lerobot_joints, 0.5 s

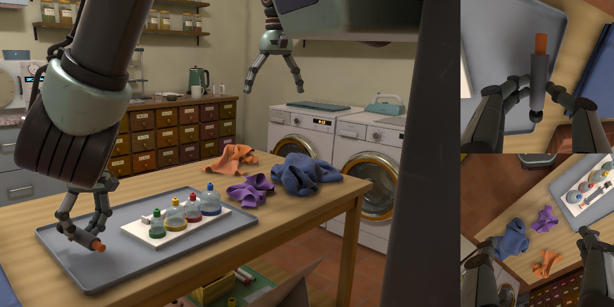R joints 61 -22 47 -11 -110 -74, 642 -27 342, 0 0 -100, 0 100 0, 126, tips 0 -75 146, 12 74 147, -12 74 147. L joints 5 25 84 14 -98 -50, 408 440 68, -16 17 -97, -67 71 23, 21, tips 0 21 145, 12 -18 147, -12 -18 146. Torso joints 886. Base. Camera -309 260 429, 95 -17 -27, -17 -99 2
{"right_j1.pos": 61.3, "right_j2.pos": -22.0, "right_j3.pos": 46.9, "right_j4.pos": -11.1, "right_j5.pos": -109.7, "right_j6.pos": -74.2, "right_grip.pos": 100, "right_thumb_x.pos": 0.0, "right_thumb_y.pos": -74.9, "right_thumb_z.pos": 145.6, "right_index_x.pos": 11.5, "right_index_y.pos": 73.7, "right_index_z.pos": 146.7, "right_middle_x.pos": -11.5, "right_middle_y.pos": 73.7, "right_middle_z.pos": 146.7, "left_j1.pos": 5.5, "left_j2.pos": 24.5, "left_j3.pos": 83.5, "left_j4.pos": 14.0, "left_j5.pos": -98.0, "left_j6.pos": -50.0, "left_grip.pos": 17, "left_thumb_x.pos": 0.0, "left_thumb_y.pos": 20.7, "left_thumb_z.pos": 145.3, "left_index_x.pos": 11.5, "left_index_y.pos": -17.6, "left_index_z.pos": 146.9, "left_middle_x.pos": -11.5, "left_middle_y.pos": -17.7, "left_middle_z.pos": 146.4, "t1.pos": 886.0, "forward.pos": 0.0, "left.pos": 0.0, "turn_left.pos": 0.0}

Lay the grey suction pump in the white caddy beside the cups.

{"right_j1.pos": 61.1, "right_j2.pos": -22.1, "right_j3.pos": 47.3, "right_j4.pos": -11.2, "right_j5.pos": -109.8, "right_j6.pos": -74.3, "right_grip.pos": 100, "right_thumb_x.pos": 0.0, "right_thumb_y.pos": -74.9, "right_thumb_z.pos": 145.6, "right_index_x.pos": 11.5, "right_index_y.pos": 73.6, "right_index_z.pos": 146.8, "right_middle_x.pos": -11.5, "right_middle_y.pos": 73.6, "right_middle_z.pos": 146.8, "left_j1.pos": 19.2, "left_j2.pos": 16.4, "left_j3.pos": 77.1, "left_j4.pos": 13.2, "left_j5.pos": -105.4, "left_j6.pos": -12.9, "left_grip.pos": 5, "left_thumb_x.pos": 0.0, "left_thumb_y.pos": -1.0, "left_thumb_z.pos": 135.8, "left_index_x.pos": 11.5, "left_index_y.pos": 0.4, "left_index_z.pos": 140.0, "left_middle_x.pos": -11.5, "left_middle_y.pos": -1.8, "left_middle_z.pos": 139.7, "t1.pos": 886.0, "forward.pos": 0.1, "left.pos": 0.0, "turn_left.pos": 0.0}
